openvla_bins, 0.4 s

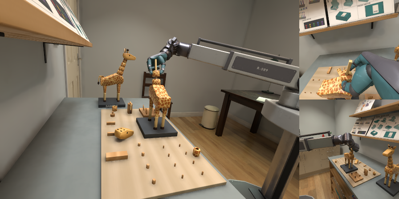R 29 -132 731, 5 86 -51, -100 1 -8, 13, tips 15 23 122, 15 69 123, 6 33 76, -8 29 68, -17 31 61. Camera 354, 10 -95 -28

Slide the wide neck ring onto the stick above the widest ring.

128 137 127 128 128 128 38 127 123 129 127 133 129 128 128 128 128 128 129 128 128 128
